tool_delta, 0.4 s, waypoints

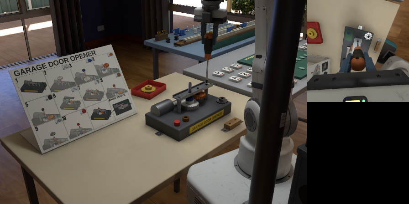R 200 349 1229, 0 100 0, 87 1 -49, 31. Base. Camera 645, -1 44 90, 100 3 0

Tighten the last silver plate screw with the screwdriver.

R499500507501501519491
